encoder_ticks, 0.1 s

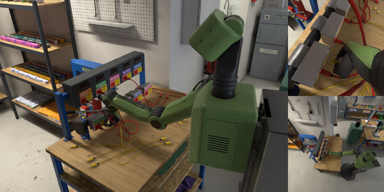R joints 43 16 61 -95 105, 648 -333 65, 37 35 -86, -27 -85 -46, 0, tips 15 36 106, 19 55 108, 7 46 62, -10 43 55. Torso joints 793. Base. Camera 51 640 855, 31 -83 -47, -94 -33 -3
2533,2228,2742,970,3245,0,15,36,106,19,55,108,7,46,62,-10,43,55,793,0,0,2048

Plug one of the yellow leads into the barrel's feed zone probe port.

2521,2230,2762,959,3247,1,22,49,99,21,43,100,7,46,60,-10,44,54,793,0,0,2048
